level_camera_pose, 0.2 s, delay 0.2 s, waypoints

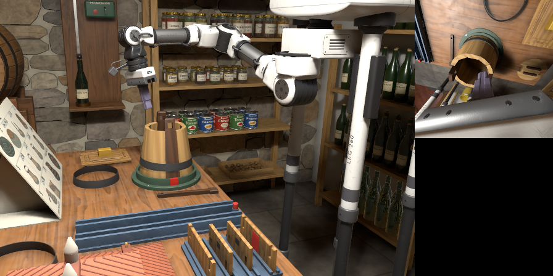R -194 255 1224, 21 98 -2, -67 16 72, 0. Base. Camera 502, 0 29 96, 100 -2 0
R452564556521598498433516572000 B500500500

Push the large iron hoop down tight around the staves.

R442577555527596497483508598000
